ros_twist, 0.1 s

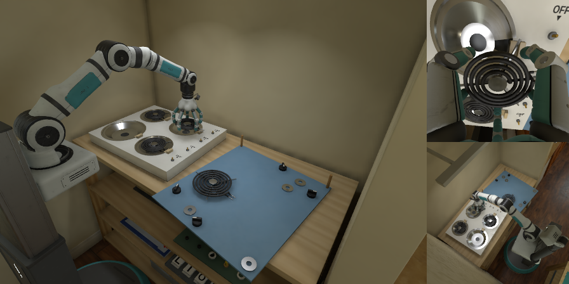R 728 -86 134, -1 4 -100, -79 -61 -2, 129, tips 0 -73 147, 69 -23 146, 42 58 147, -43 58 147, -69 -23 146. Base. Camera -267 -853 761, 74 44 -51, 53 -85 2

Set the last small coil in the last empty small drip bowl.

twist: {linear: {x: 0.154, y: 0.193, z: 0.002}, angular: {x: 0.02, y: 0.01, z: -0.51}}
gripper: {position: 0.114}
thumb: {thumb_x: 0.000, thumb_y: 0.000, thumb_z: 0.000}
index: {index_x: 0.000, index_y: 0.000, index_z: 0.000}
middle: {middle_x: 0.000, middle_y: 0.000, middle_z: 0.000}
ring: {ring_x: 0.000, ring_y: 0.000, ring_z: 0.000}
little: {little_x: 0.000, little_y: 0.000, little_z: 0.000}
cmd_vel: {linear: {x: 0.000, y: 0.000}, angular: {z: 0.00}}
